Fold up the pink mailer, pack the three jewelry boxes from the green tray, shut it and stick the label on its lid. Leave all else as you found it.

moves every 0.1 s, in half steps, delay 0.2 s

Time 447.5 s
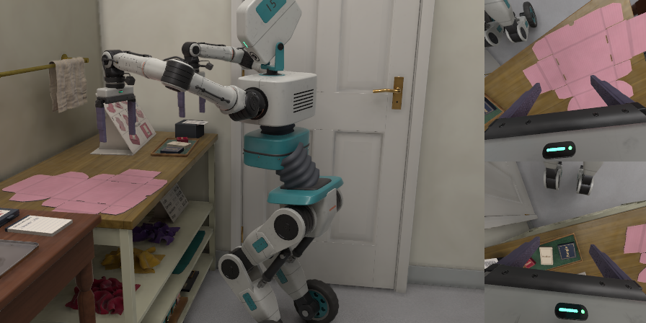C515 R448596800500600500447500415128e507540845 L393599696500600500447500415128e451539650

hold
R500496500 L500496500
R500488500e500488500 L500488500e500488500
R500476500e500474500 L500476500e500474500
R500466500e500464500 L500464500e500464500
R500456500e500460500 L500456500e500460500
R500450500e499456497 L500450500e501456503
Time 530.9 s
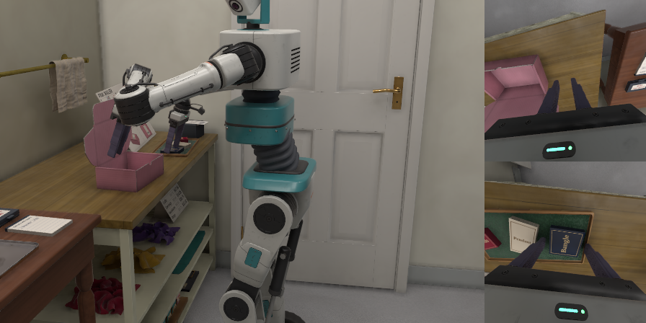C515 R423637808473596505478499402092e515555799 L399602653464593509476500403031e434550573

R504502502
R504488502
R504472502
R497458501
R500458500
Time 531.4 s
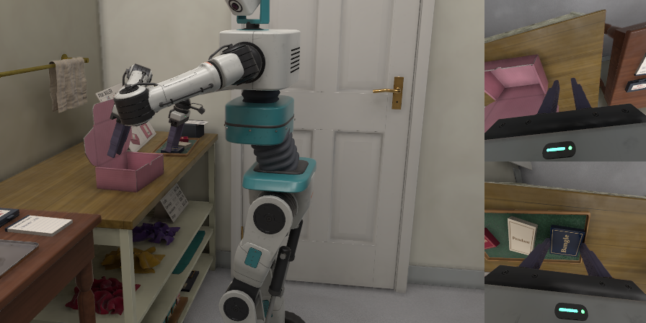C515 R423635808473596505478499402077e515555799 L399602653464593509476500403031e434550573

R498474499
R500492500
hold
hold
R492480468e492488502
R484462437e484490500
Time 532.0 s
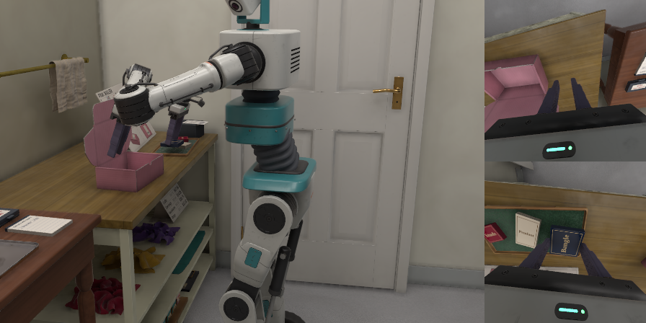C515 R423628808473596506478500402077e516552800 L399602653464593509476500403031e434550573

R478452413
R474452400500502500500
R473456395
R472464392
R474470388
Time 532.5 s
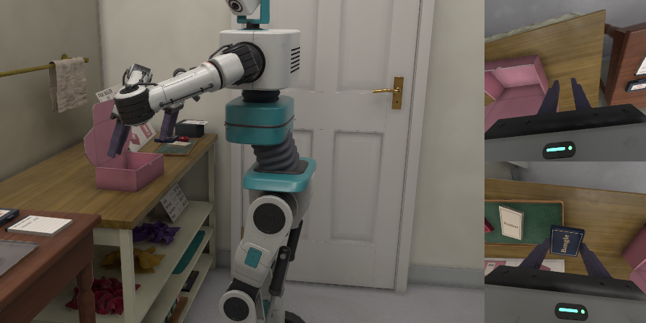C515 R419619790473596506478500403077e511552799 L399602653464593509476500403031e434550573

R472472387
R470476386500502500500e428510461
R472480387
R472482387
R473486386498500499500
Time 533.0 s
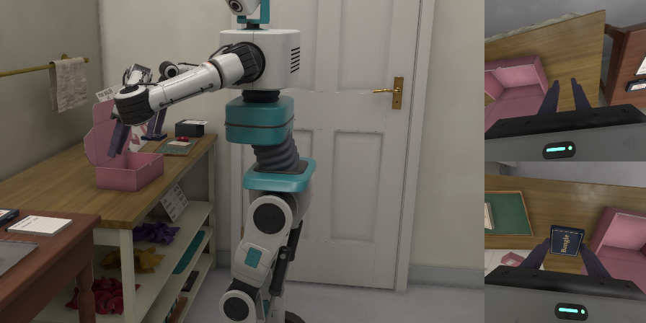C515 R411610759473596507476500403077e494555791 L399602653464593509476500403031e434550573

R471490385
R470494386
R470498386499500502500e437500423
R470502386e443498420
R472514387e450502412
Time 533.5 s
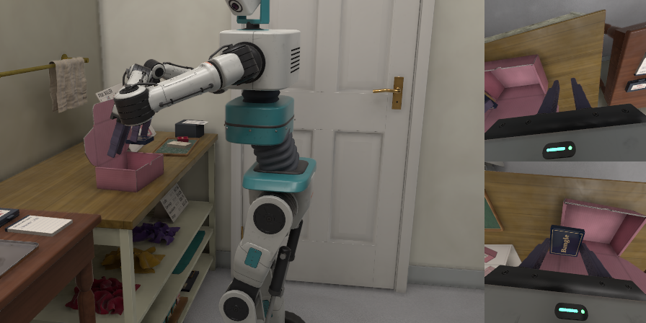C515 R403607728474596507476500403077e474558774 L399602653464593509476500403031e434550573

R474528395500502500500e460504413
R483550425e480516435
R490570459
R497584485
R497582496
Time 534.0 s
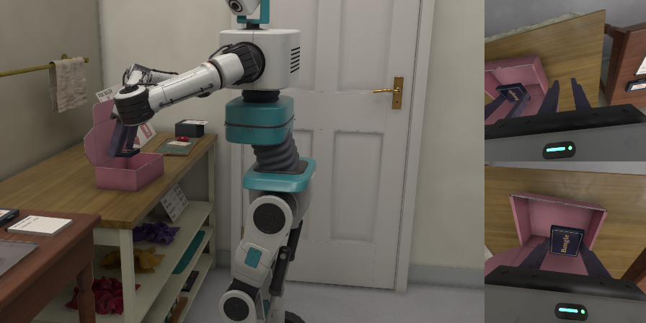C515 R395615699474596507474501403077e462561749 L399602653464593509476500403031e434550573

R500568500
R500552500
R500540500
R500530500
R500516500
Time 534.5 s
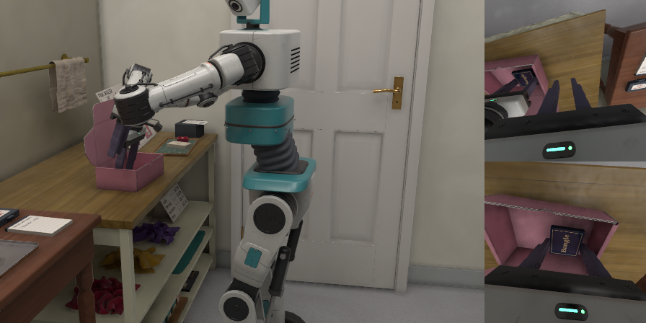C515 R395633698473596507475500403077e465567747 L399602653464593509476500403031e434550573

hold
hold
R500500500500500500509
hold
hold
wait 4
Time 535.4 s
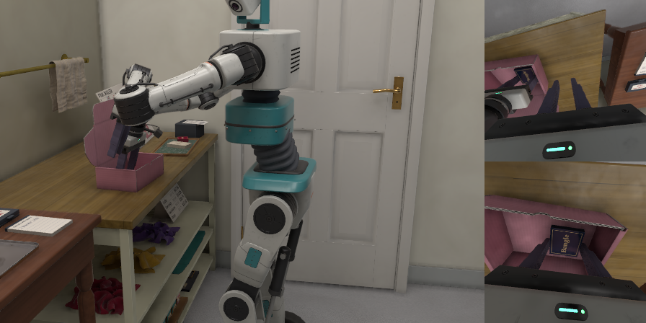C515 R395637698473596507475500403077e466569746 L399602653464593509476500403031e434550573

hold
R500494500
R500460500
R501420503500500500493e486466518
R502394508e482454525
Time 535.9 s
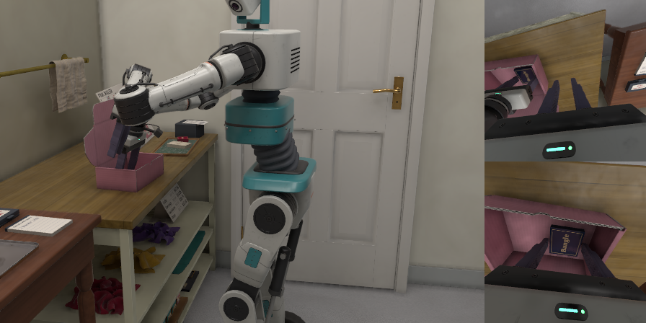C515 R395635698473596507475500403086e465569747 L399602653464593509476500403031e434550573

R504390522
R514414559500502500500
R522442594500504500500
R527462614499506502500
R527472619
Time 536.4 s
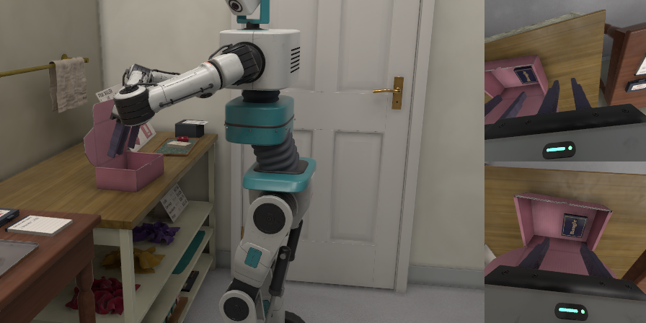C515 R397610707472596507474499403079e463559755 L399602653464593509476500403031e434550573

R528482622502504501500e556484587
R528488622502506501500
R528492622502506501500
R528496622
R528500622503504499500
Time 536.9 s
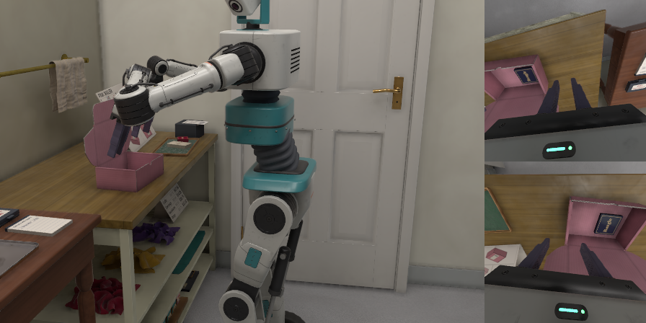C515 R405603740471595508469499405079e478556780 L399602653464593509476500403031e434550573

R528502622502506501500
R528506622
R531510621502504501500e571474540
R529514620502506501500
R528516622502504501500
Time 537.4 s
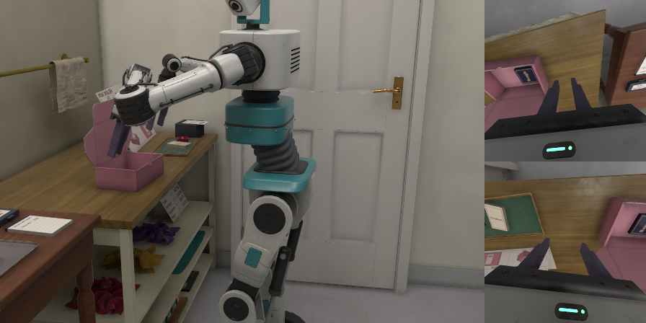C515 R413604773470595510466499406079e499553795 L399602653464593509476500403031e434550573

R528518622502504501500
R527522619502506501500
R527526619
R528530617502504501500
R527536614501506503500
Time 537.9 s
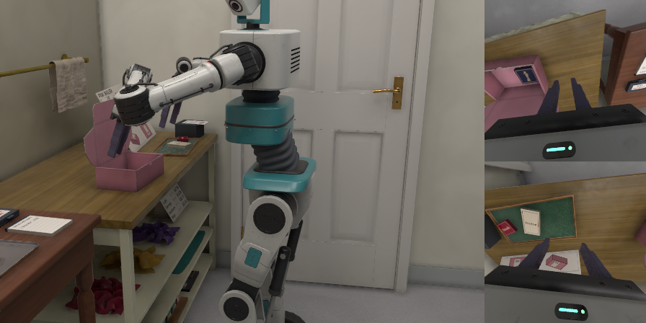C515 R421609807470595512462500407079e515547802 L399602653464593509476500403031e434550573

R526544609
R518552580502504501500
R510554549
R505538521
hold
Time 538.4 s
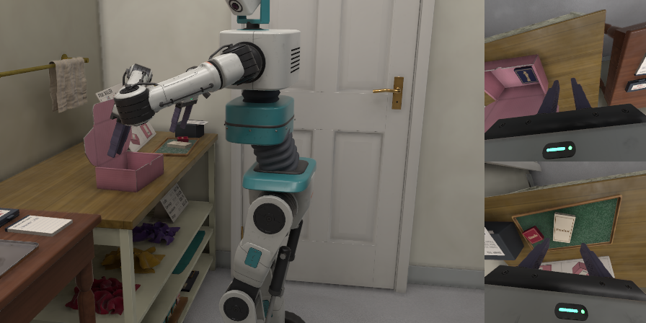C515 R427621834469594513459499409079e519548802 L399602653464593509476500403031e434550573

R498500499502500501500
hold
R501504498
R503530499
R503556499e494514494
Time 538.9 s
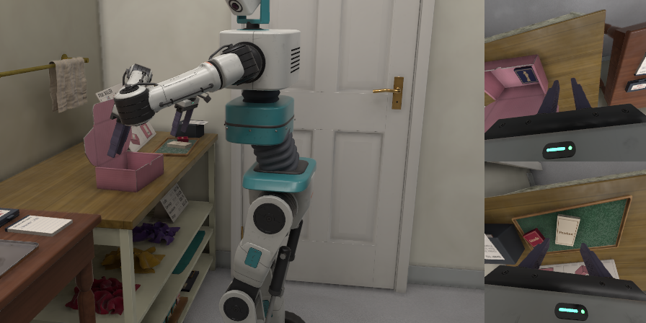C515 R427624835469594514459500409079e519550802 L399602653464593509476500403031e434550573

R500564500e490516493
R500552500501502503500
R500530500
R500510500500500500500
hold
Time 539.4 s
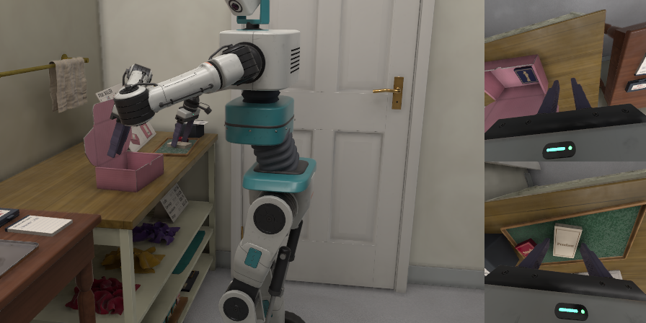C515 R428638835468594515458500409079e517553800 L399602653464593509476500403031e434550573

R500498500500500500476
hold
hold
hold
hold
hold
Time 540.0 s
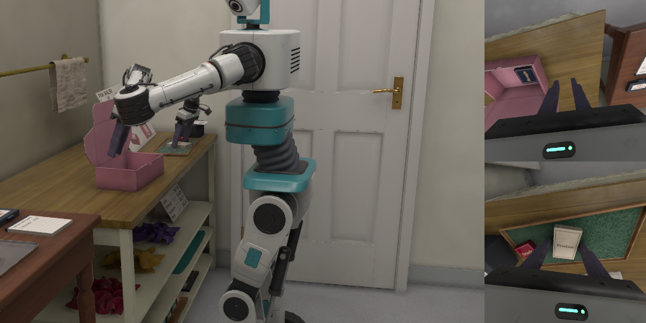C515 R428638835468594514458500409064e517554800 L399602653464593509476500403031e434550573

R500498500
R500484500
R500468500
R500460500
R500462500
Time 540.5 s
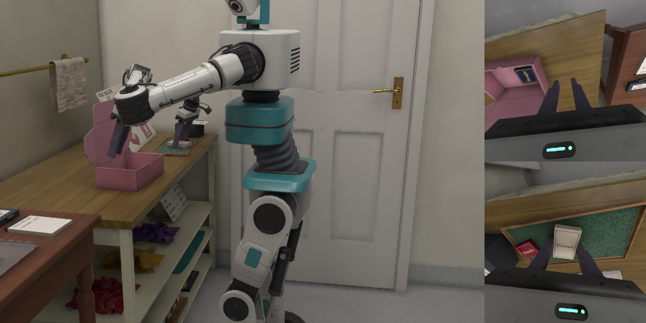C515 R428636835468594515458500409057e517553800 L399602653464593509476500403031e434550573

R500476500
hold
hold
hold
R493480467500498500500
R484460432500496500500
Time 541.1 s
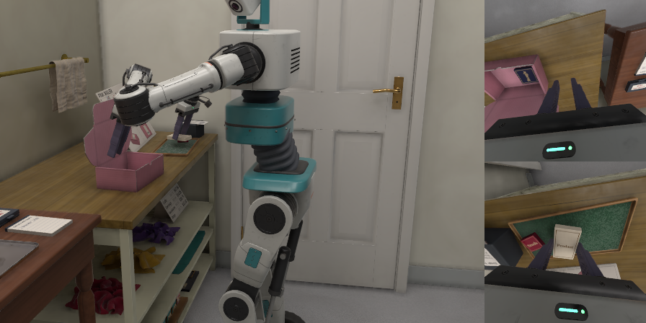C515 R428629835468594514458500409057e519551801 L399602653464593509476500403031e434550573

R477448411500496500500
R476450396500494500500
R475456389498494499500
R475464387498494499500
R471470385
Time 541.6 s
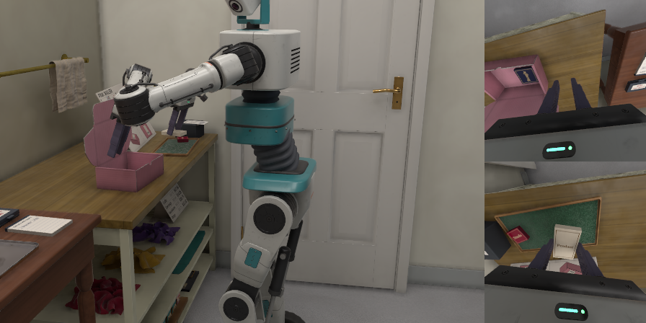C515 R424619817468594514461500408057e520548802 L399602653464593509476500403031e434550573

R471474385500496500500e455510487
R472478383498494499500
R472480383498494499500
R475486382500494500500
R473488381500494500500
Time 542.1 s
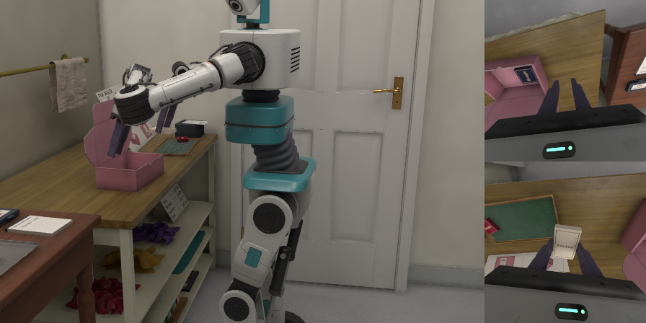C515 R416611785467594512465500406057e510551799 L399602653464593509476500403031e434550573

R473492381
R472494383498496499500e426516451
R472498383497494501500e425514444
R473504381499494502500e428516436
R473514381500494500500e433518430
